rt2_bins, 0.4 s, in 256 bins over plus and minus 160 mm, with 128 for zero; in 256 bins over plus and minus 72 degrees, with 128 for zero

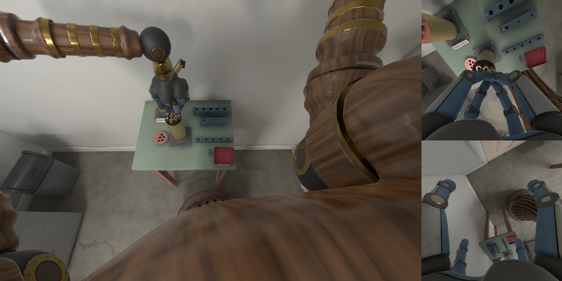R 108 -751 427, 0 0 -100, 0 100 0, 195, tips 0 -110 179, 109 0 179, 0 109 179, -109 0 179. L 532 -42 270, 0 0 -100, 0 -100 0, 7, tips 0 12 179, 13 1 178, 1 -14 179, -14 -1 179. Base. Camera 93 -26 828, 40 -16 -90, -37 -93 0

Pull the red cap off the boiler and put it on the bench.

0 128 128 128 128 128 128 0 128 128 128 128 128 128 128 128 128 128 128 128 128 128 132 128 128 128 255 128 128 128 128 128 127 128 128 127 128 128 128 128 128 128
